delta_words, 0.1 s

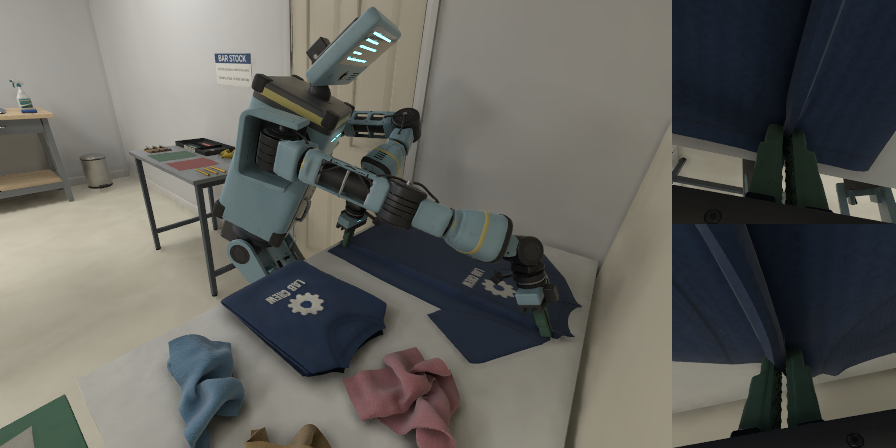R 532 536 581, 38 86 -33, 66 -1 75, 6. L 61 537 985, -15 98 14, -65 1 -76, 5. Base. Camera 1353, 2 43 90, 100 -4 0

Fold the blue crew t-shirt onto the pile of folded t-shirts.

R near 1 tipaway 0 open 1 L right 1 up 1 away 1 tipaway 0 open 1 B500500500
